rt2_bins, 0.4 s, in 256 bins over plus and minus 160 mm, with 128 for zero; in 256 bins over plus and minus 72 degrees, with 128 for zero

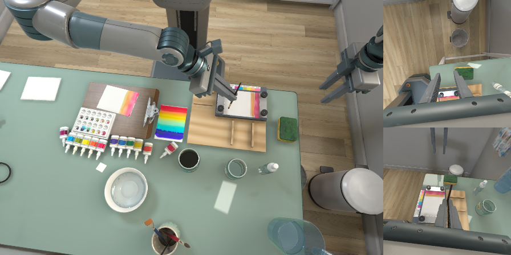R 548 234 193, 4 69 -72, 100 -7 -1, 5. L 496 544 178, 0 0 -100, 100 4 0, 40. Base. Camera 863 145 770, -31 -5 -95, -12 99 -1

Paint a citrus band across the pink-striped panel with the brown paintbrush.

0 127 168 100 129 128 132 255 128 128 128 128 128 128 175 128 128 128
